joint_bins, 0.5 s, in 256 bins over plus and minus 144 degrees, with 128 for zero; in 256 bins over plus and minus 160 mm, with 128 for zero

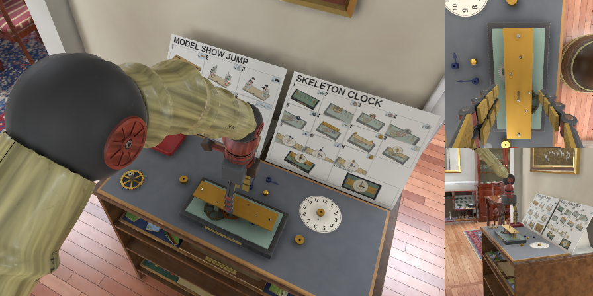R joints 6 23 32 81 1 42 83, 644 -58 133, 1 1 -100, -100 -2 -1, 68. Torso joints 259. Base. Camera 200 -225 895, 58 27 -77, 44 -90 1

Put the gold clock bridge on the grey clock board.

128 129 128 128 128 128 130 132 128 128 128 128
